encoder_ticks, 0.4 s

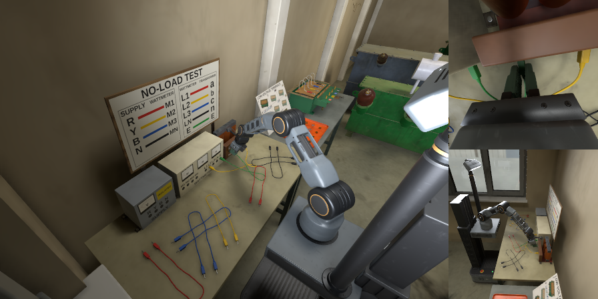R joints 25 52 80 18 29 -38, 619 -225 61, 36 0 -93, -1 -100 0, 11. Torso joints 510. Base. Camera 66 616 872, 47 -63 -62, -79 -61 2
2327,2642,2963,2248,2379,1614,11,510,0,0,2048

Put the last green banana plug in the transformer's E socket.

2319,2668,2918,2240,2387,1631,0,509,0,0,2048
